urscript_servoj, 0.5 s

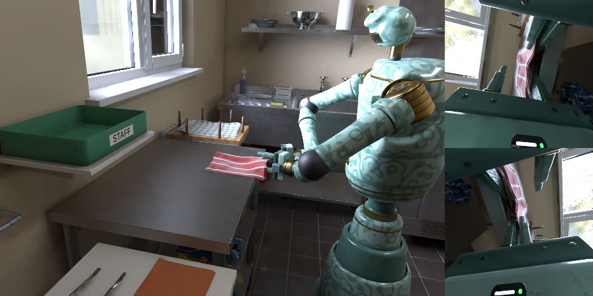R joints 68 24 -125 107 -2 -109 67, 477 -77 899, 98 18 -11, 11 1 99, 5. L joints 60 21 -111 99 -23 -84 48, 488 -13 913, 91 -40 -5, -5 2 -100, 50. Torso joints 361. Base. Camera 352 1234 1413, 22 -91 -34, -97 -25 3
servoj([1.1902, 0.4190, -2.1872, 1.8590, -0.0268, -1.9063, 1.1725]) # right
rq_move(244) # right
servoj([1.0465, 0.3678, -1.9428, 1.7349, -0.4064, -1.4688, 0.8377]) # left
rq_move(139) # left
set_torso([0.361])
set_base([0.000, 0.000, 0.0000])

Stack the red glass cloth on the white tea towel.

rq_move(255) # right
servoj([0.9748, 0.3972, -1.8633, 1.7547, -0.3711, -1.5857, 0.8194]) # left
